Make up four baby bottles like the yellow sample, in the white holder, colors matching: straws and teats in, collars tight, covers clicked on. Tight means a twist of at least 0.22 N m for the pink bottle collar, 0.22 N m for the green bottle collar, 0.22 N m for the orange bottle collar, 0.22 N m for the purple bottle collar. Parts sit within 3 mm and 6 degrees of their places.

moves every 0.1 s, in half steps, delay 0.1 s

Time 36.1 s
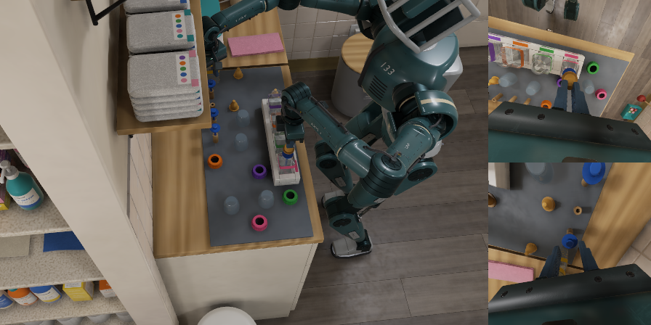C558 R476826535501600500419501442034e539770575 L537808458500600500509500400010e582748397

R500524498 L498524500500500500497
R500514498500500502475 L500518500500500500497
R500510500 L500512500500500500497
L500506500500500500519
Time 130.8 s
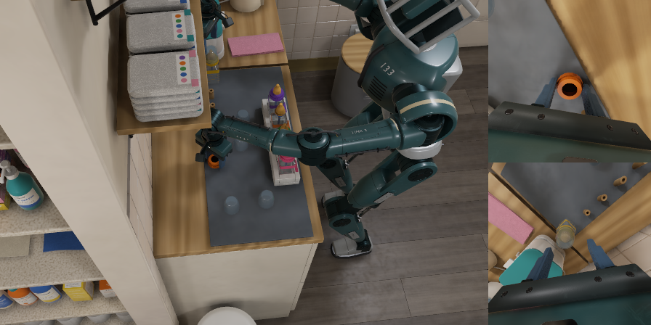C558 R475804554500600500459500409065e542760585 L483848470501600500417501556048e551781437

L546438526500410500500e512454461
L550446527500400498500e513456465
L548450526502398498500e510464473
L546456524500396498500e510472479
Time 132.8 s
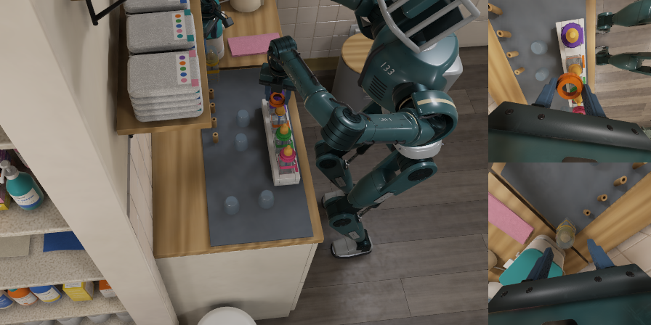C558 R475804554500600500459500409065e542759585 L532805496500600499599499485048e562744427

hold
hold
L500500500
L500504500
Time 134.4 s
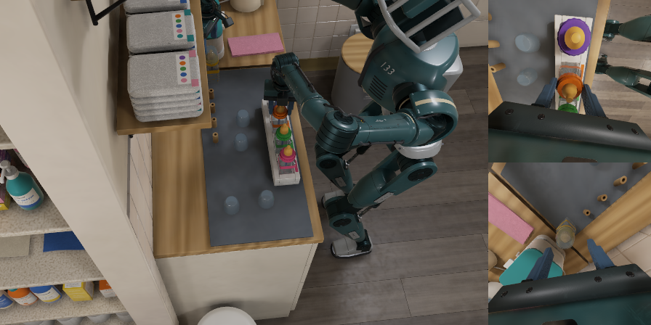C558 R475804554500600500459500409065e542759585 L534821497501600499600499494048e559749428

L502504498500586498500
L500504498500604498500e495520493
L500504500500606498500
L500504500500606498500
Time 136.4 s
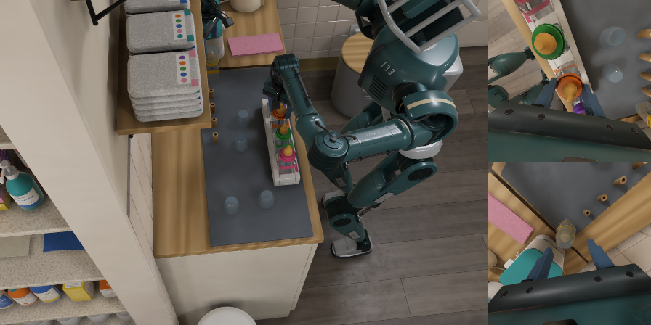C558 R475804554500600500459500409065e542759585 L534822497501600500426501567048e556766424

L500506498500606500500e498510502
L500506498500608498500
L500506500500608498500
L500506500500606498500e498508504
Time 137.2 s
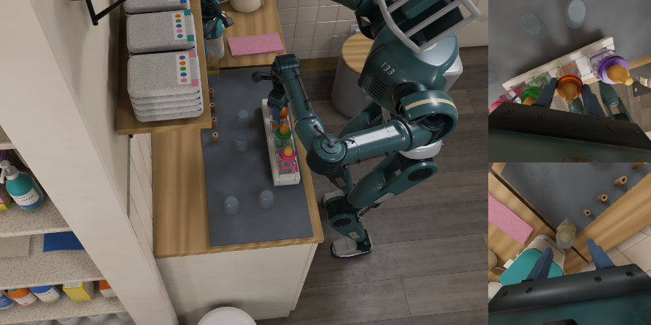C558 R475804554500600500459500409065e542759585 L534822497500600500565500576048e555769424

L500506500498556498514
L500506498500534498509
L500500498500512500500
L500498500500464500500
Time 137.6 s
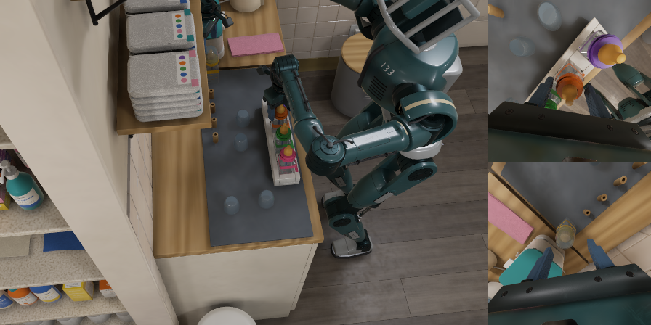C558 R475804554500600500459500409065e542760585 L534823497501600500583499555057e555770424

L500498502498416500500
L500500500498392500500e500488504
L500500500500388502500
L500500500500388502500
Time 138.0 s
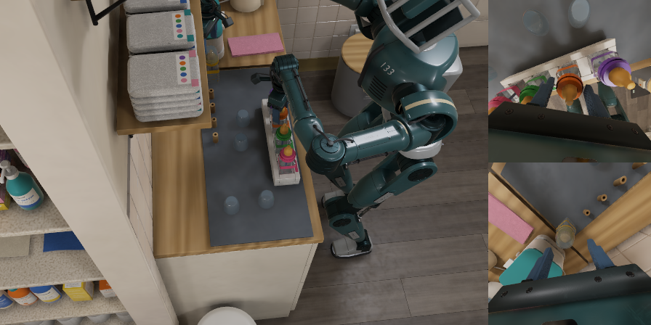C558 R475804554500600500459500409065e542759585 L534822497501600500527500596057e555769424

L500500500500388500500e502488500
L500500500500388500500
L500500500498388502500
L500500500498388500500
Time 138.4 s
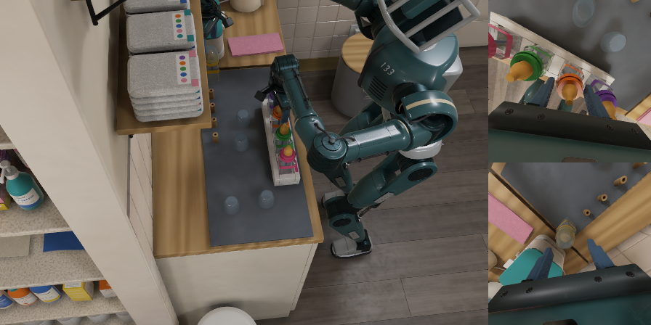C558 R475804554500600500459500409065e542759585 L534823497501600500447501585057e555767424

L500500500500388500500e502486500
L500500500500388502500
L500498500500394502500
L500500500500418500500
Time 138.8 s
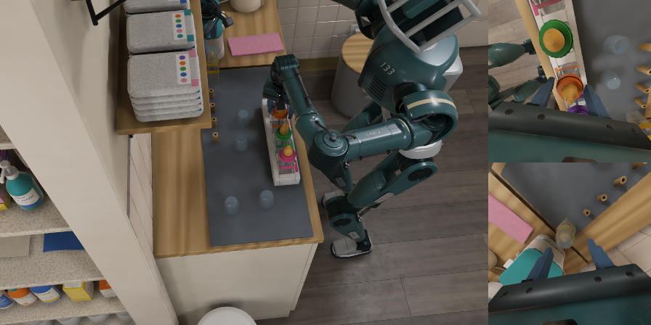C558 R475804554500600500459500409065e542759585 L534822497500600500402501519057e556764425

L500500500500444500481
L500500500500466500500e502490500
L500500500500482500500
hold
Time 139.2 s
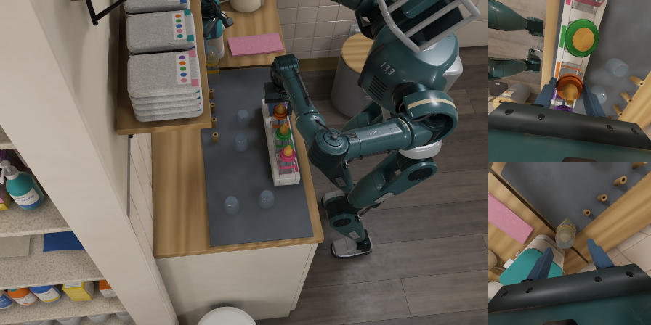C558 R475804554500600500459500409065e542759585 L534822497501600500401501489048e556763425

L500500500500498500500
hold
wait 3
L500500500500546500500
L500500500500592500500
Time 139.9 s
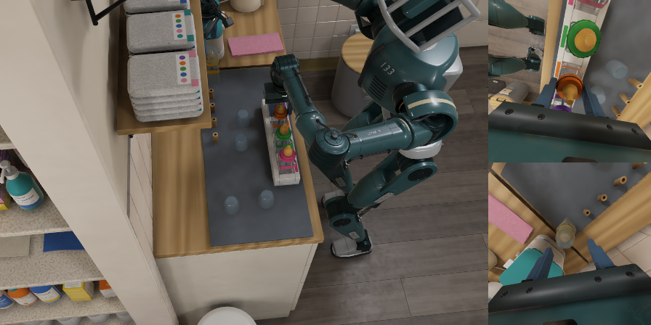C558 R475804554500600500459500409065e542759585 L534822497501600500400501501048e556764425

L500502500500610498500e498510500
L500502500500612498500
L500502500500612500500
L500502498500612498500e498510502
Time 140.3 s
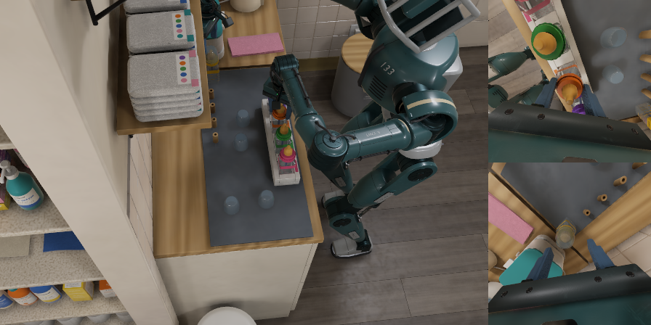C558 R475804554500600500459500409065e542759585 L534823497501600500426501567048e555766424

L500502498500612498500
L502502500500612498500
L502502500500612498500e498510502
L502502500500612498500
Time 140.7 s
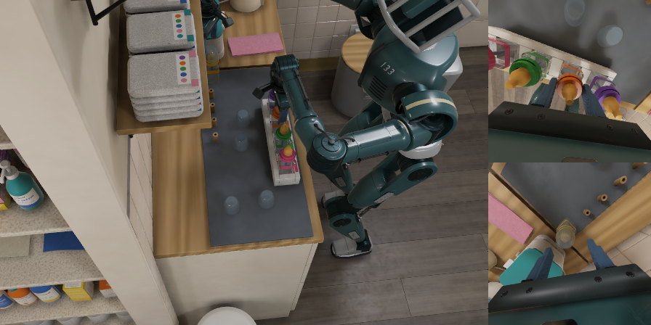C558 R475804554500600500459500409065e542759585 L534823497500600500500500600048e555768424

L502502498500612498500
L502502498500608498500e500504498
L500502500500584498500
L500502500498554498514
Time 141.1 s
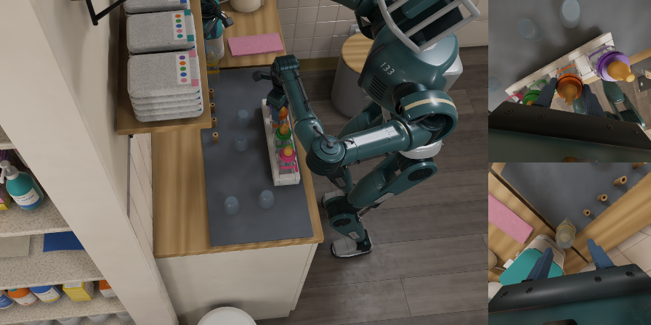C558 R475804554500600500459500409065e542759585 L534823497500600500571500570048e555770424

L500500500498532498509
L500500500500512500500
L500500500500464500500
L500500500500416500500
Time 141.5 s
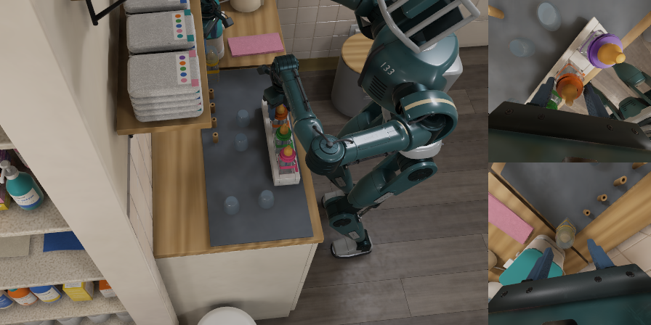C558 R475804554500600500459500409065e542759585 L534823497501600499582500557057e555770424

L500500500500394500500e502488498
L500500500500390502500
L500498500500390502500
L500500500500390500500
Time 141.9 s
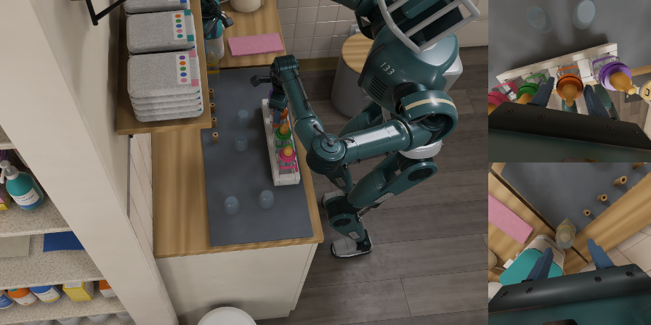C558 R475804554500600500459500409065e542759585 L534823497501600500519500598057e555768424

L500500500500390500500e502486500
L500500500498390500500
L500498500498390502500
L500500500500390500500
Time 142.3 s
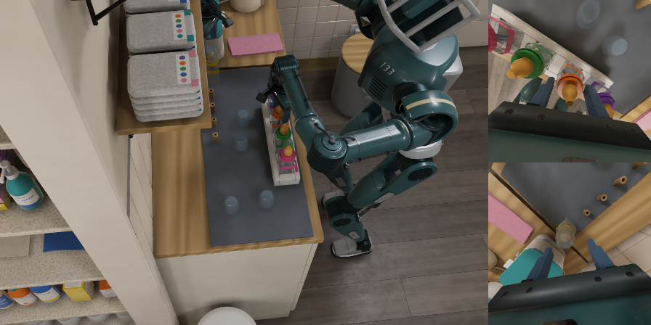C558 R475804554500600500459500409065e542759585 L534823497501600499441501580057e555766425

L500500500500392500500e502490500
L500500500500390500500
L500500500500390502500
L500500500498390502500e502486502
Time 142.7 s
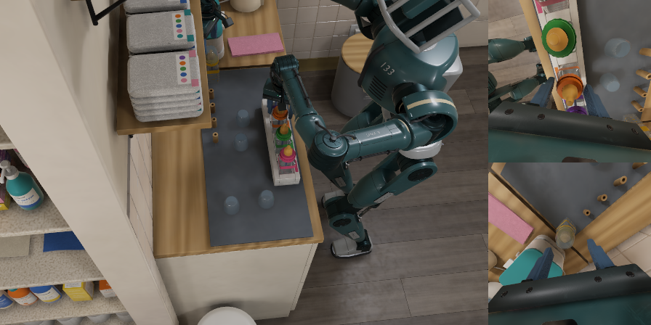C558 R475804554500600500459500409065e542759585 L534823497501600500401501512057e556765424

L500500500498390500500
L500500500500390500500
L500500500500392500500e504484498
L500500500500390500500
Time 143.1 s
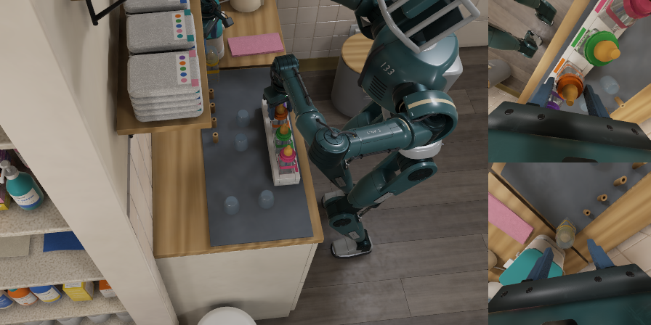C558 R475804554500600500459500409065e542759585 L534823497501600499424500436057e556761425

L500500500500390502500
L500500500500390502500e504482502
L500500500500390500500
L500500500500390500500
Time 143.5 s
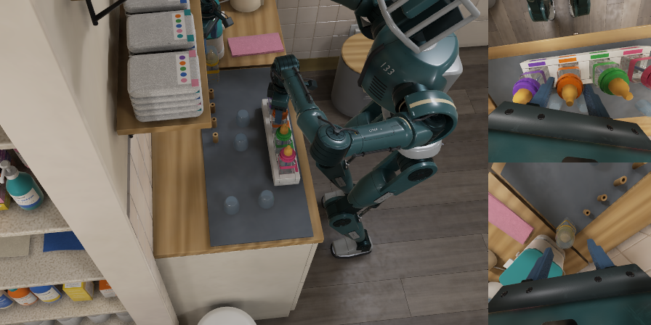C558 R475804554500600500459500409065e542759585 L534823497501600499495499400057e557758425

L500500500500390500500
L500500500500396500500e504482504
L500498500500418500500
L500498502500446502481
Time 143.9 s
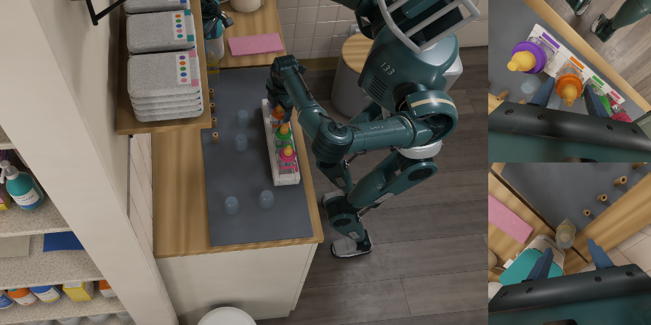C558 R475804554500600500459500409065e542759585 L534823497501600500566499425057e558755426

L500500500500468500500
L500500500500482500500
L500500500500492500500
hold
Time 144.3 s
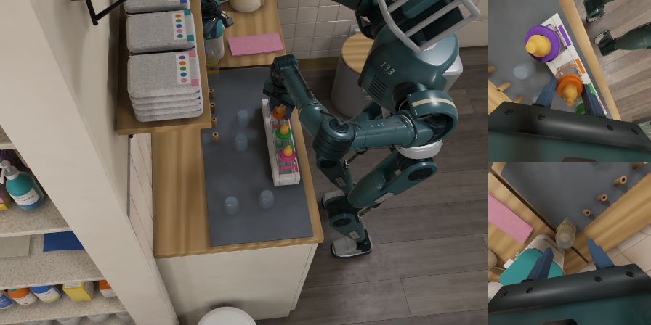C558 R475804554500600500459500409065e542759585 L534823497501600500581499442047e558754426

hold
L500500500500500500500
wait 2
L500500500500546500500
L500500500500592500500e498510496
L500500500500610500500
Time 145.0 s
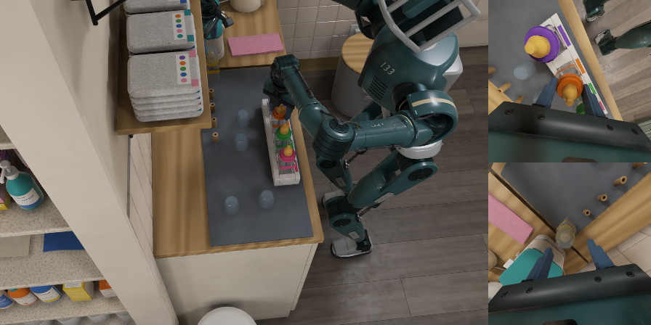C558 R475804554500600500459500409065e542759585 L534823497501600500566499425047e557756426

L500502500500610498500
L500502500500612498500
L500502500500612498500e498512496
L500502500500612498500
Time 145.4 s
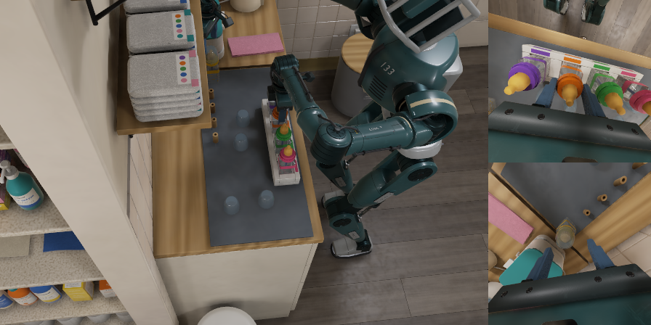C558 R475804554500600500459500409065e542759585 L534823497501600499490500401047e557759425

L500502500500612498500
L500502498500612498500e498512496
L502502498500610498500
L502502500500612498500
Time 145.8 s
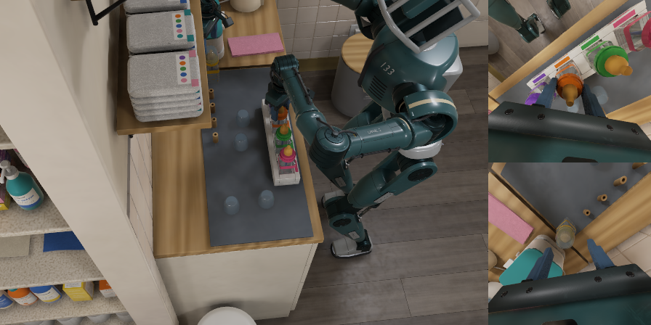C558 R475804554500600500459500409065e542759585 L534823497501600500420500441047e556762425

L502502500500612498500
L502502498500612498500e498510500
L502502498500612498500
L502502500498612498500
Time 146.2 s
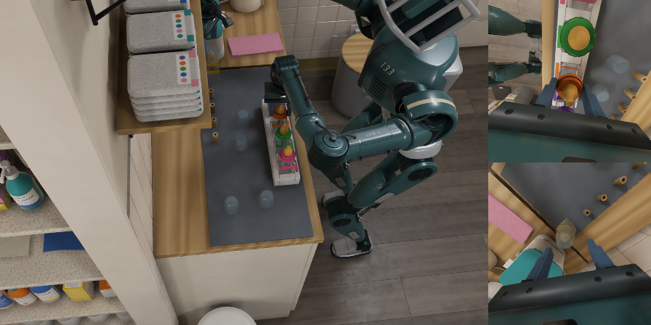C558 R475804554500600500459500409065e542759585 L534823497500600500402500519047e556765424

L500502500498612498500e498508502
L500502498498612498500
L502502498498610498500
L502502498498612498500e498508502
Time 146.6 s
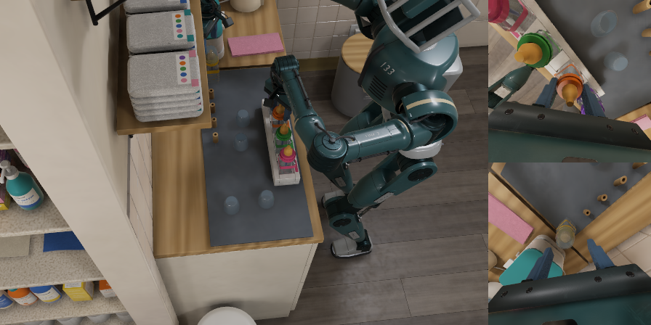C558 R475804554500600500459500409065e542759585 L534823497500600500448500585047e555768424

L500502498498608498500
L500502498498588498500
L500502498498566500500
L500502498498548500500
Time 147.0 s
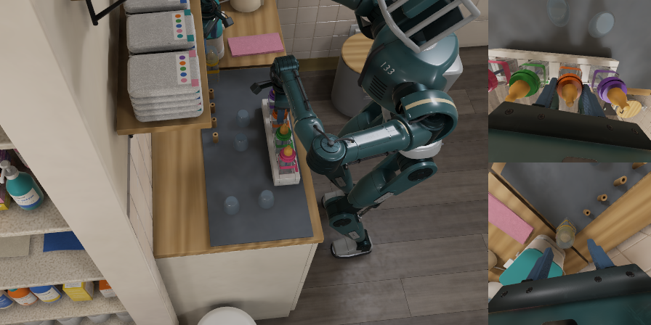C558 R475804554500600500459500409065e542759585 L534823497501600500517500599047e555770424

L500502498498534500500
L500502498498528500500e500496502
L500502498498528500500
L500502498498528500500
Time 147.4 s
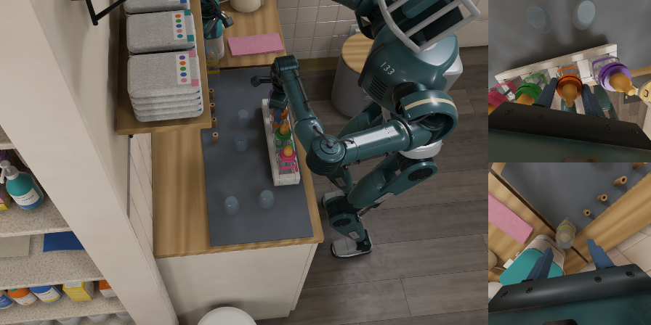C558 R475804554500600500459500409065e542759585 L534823497501600500542500591047e555770424

L500502498498528500500
L500502498498528500500
L500502498498528500500
L500502498498528500500
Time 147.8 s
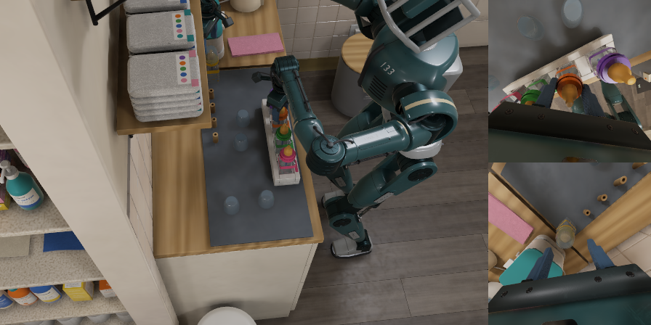C558 R475804554500600500459500409065e542759585 L534823497501600500559499581047e555770424

L500500500500496500500
hold
hold
hold
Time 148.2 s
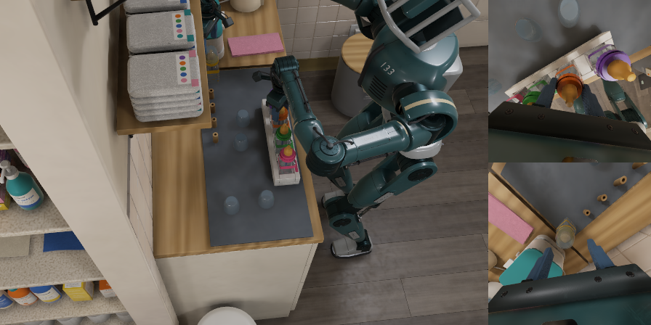C558 R475804554500600500459500409065e542759585 L534823497501600501560499580047e555771424

hold
L500498500500500500515
L500496500500500500512
L500494500
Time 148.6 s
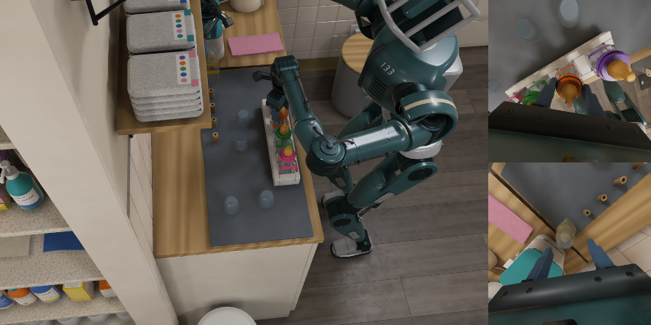C558 R475804554500600500459500409065e542759585 L534823497501600500560499580057e555770424

L500490500500498500509
L500468500500492500500
L498446498500486500500
L493430487500480500500
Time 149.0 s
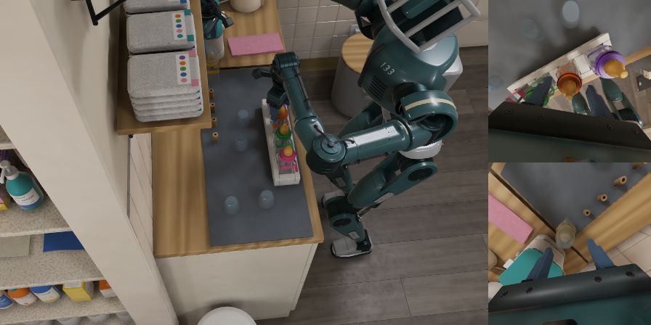C558 R475804554500600500459500409065e542759585 L534816497501600500555499583066e555767424

R502500496 L484428472500474500500e513460487
R510504473500502500500 L471446447500468500500e521468470
R521510446500504500500 L459472424500464500500
R527520422500506500500 L452498411500462500500
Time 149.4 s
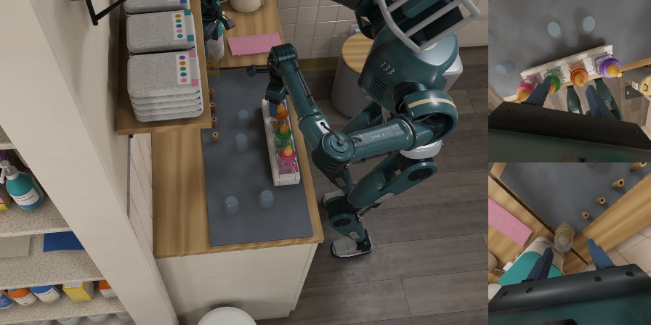C558 R477805548500600500458500409065e542759584 L528805486501600500535499594066e559762418

R532530412500508500500 L450514411500458500500
R534536409500510500500 L452524413500456500500
R536536409500512500500 L452530413498456500500
R534536409500512500500 L453536416498456500500e519516470
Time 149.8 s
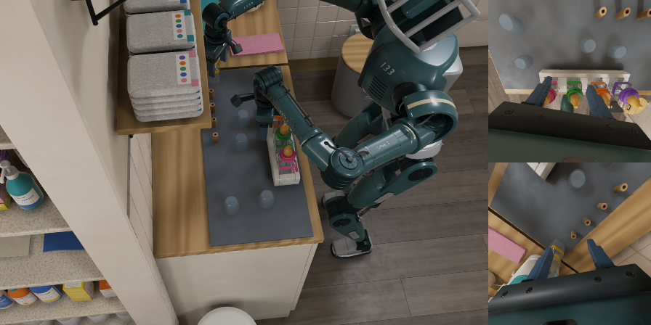C558 R485812529500600501451501413065e541761578 L517809467501600500503500600066e564766409

R534538411500510500500 L453540416500456500500e519516472
R534540411498510500500 L453542417500458502500e514518477
R534540411498512500500 L453546419498458502500e512520483
R534540411500512500500 L455548420498458500500e505520490
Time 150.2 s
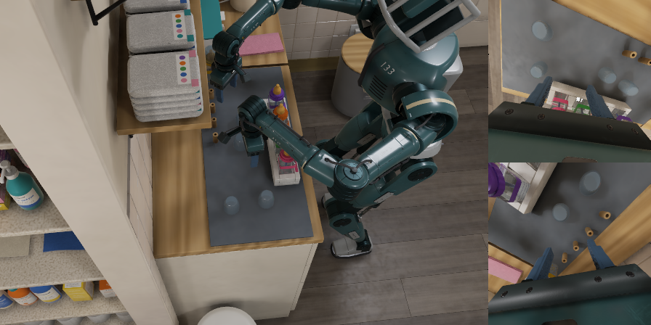C558 R492820509500600500444500417065e539765567 L507819449501600500471500596066e567769404

R532540412500510500500 L455550420500462500500e505522492
R532540416500508500500 L457550424500466502500
R529542422498508500500 L462548430500472502500
R524536436498506500500 L469542447500478502500
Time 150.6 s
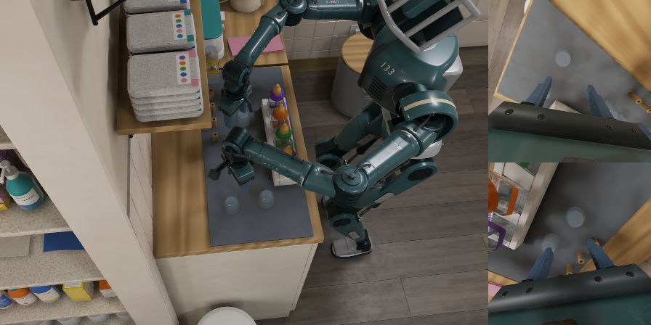C558 R499829491500600500438500421065e540769553 L498830433501600501447500585066e567774404

R518530455500504500500 L477534462498486500500
R508516477 L488520481498494500500
hold
R500500500
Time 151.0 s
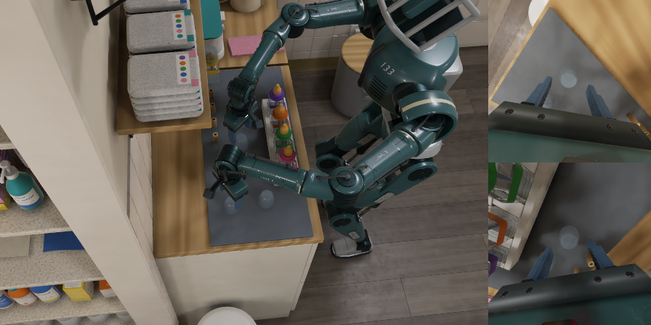C558 R501833485500600501437501423065e541772547 L494835428501600500442501581066e566777405

L500498500
R500504500 L500502500
R502522500 L500522500
R504542500 L502542500500498500500
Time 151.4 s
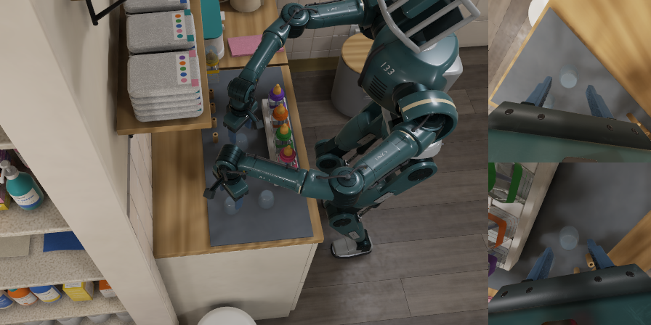C558 R501835485500600500437500423065e541773547 L495836428501600500442501581066e566778405

R504556500 L502556498
R502556500498500500500 L500556498
R500544500 L500546500
R498530500500500500472 L500530502500500502472e500506500
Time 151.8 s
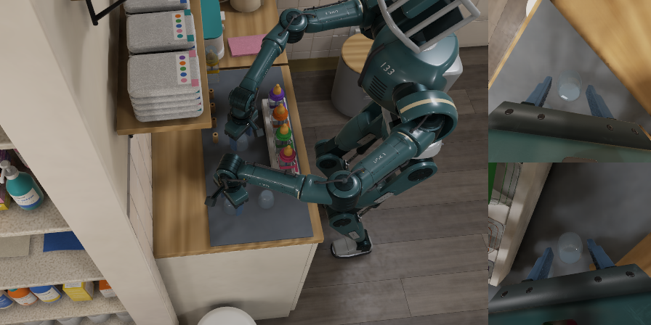C558 R502846485500600500437500423065e541779547 L495847428501600500441501581066e566783405

R500516498 L500516500
R502508498 L500506500
R500504500 L500504500
hold
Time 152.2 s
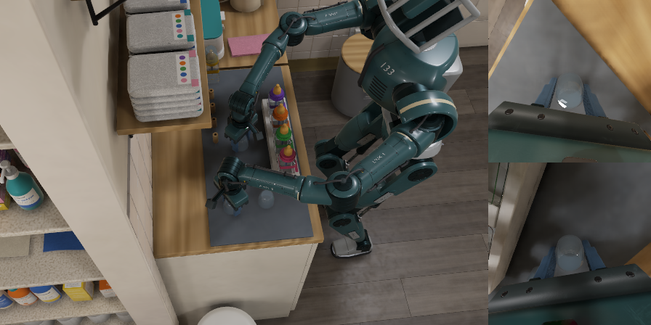C558 R502849484500600500437500423048e541780547 L495850428500600500441500581048e566783405

hold
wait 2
R502474502
R504444502
R512420505
